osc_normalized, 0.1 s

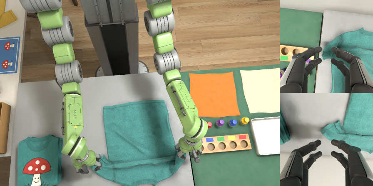R 628 -148 114, 29 3 -96, -14 99 -1, 26, tips 19 -21 146, 18 21 147, -18 21 146, -18 -20 147. L 612 299 116, 31 3 -95, 8 -100 0, 24, tips 18 20 147, 18 -20 147, -18 -21 147, -18 21 146. Base. Camera 651 72 1179, -32 3 -95, 10 100 0

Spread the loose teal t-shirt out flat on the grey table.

[-0.101, 0.018, 0.050, -0.007, 0.068, -0.012, 0.60, 0.000, 0.000, 0.000, 0.000, 0.000, 0.000, 0.000, 0.000, 0.000, 0.000, 0.000, 0.000, -0.053, -0.030, 0.052, -0.007, 0.057, -0.001, 0.61, 0.000, 0.000, 0.000, 0.000, 0.000, 0.000, 0.000, 0.000, 0.000, 0.000, 0.000, 0.000, 0.000, 0.000, 0.000]
